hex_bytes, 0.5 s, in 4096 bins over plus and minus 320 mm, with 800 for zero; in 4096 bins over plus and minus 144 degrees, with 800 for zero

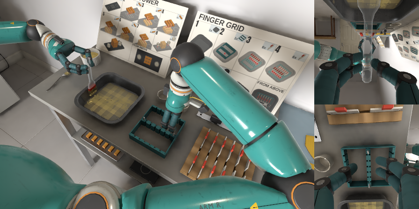R 72 481 324, -1 100 1, -51 0 -86, 33, tips 0 -26 146, 12 24 147, -12 24 147. L -225 425 504, 83 24 -50, 53 -3 85, 12, tips 0 16 145, 12 -13 146, -12 -13 146. Camera 594, 3 78 63, 100 -4 0

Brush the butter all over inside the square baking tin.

800800800800800800BCF8008008008008008008008008007E46AB8508037F37FFFFF800800800800800800800800800
